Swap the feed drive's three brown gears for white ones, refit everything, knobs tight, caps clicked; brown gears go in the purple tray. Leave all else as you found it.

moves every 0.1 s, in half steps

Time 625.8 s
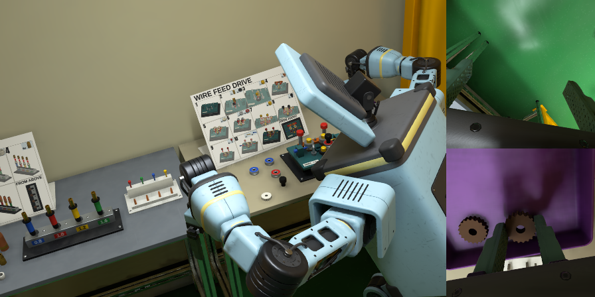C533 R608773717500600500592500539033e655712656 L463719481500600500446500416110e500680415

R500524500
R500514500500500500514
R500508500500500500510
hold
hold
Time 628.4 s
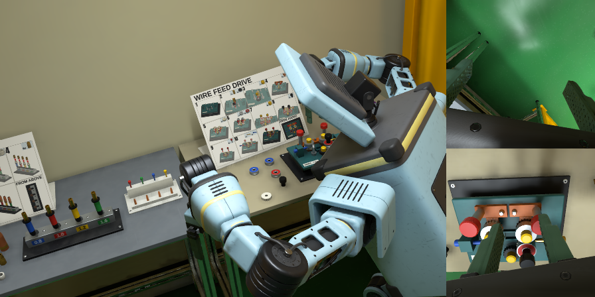C533 R553743651500600500588500547043e628708664 L463719481500600500446500416110e500680415

R432500415500496500500e414488505
R431504417500496500500
R429508415499496502500
R429514415499496502500
R431518417500496500500
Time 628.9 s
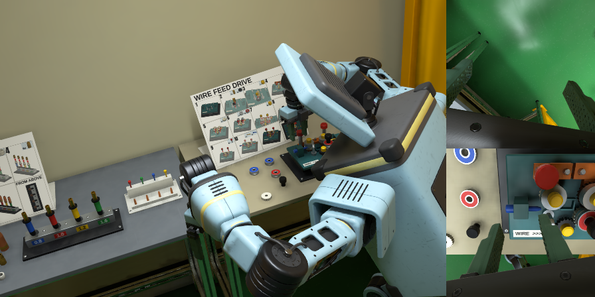C533 R534745629500600500587500550043e603707664 L463719481500600500446500416110e500680415

R433522418500496500500
R433528418e410502472
R433534421499498502500
R434538422500496500500
R438546424500496500500
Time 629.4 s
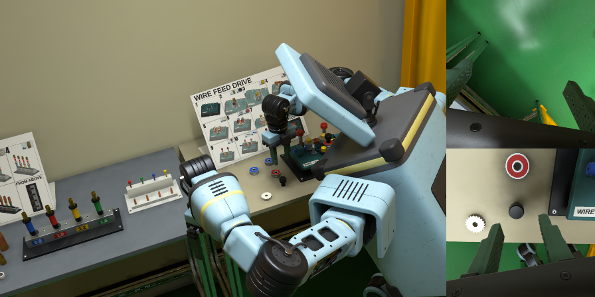C533 R516754607501600500585499553043e577709655 L463719481500600500446500416110e500680415

R439552426
R443558431499498502500
R449558439499496502500
R462550454
R475536470
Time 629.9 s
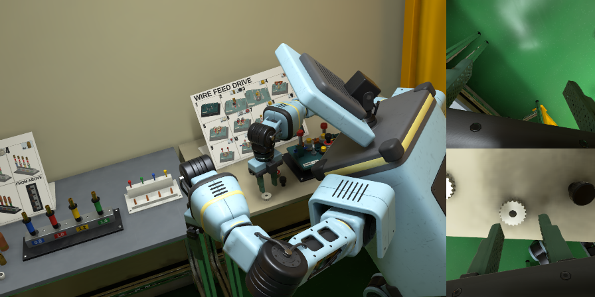C533 R502769591500600500584500555043e560716643 L463720481500600500446500416110e500680415

R487518487
hold
hold
R500500500
R500502500
R497510503
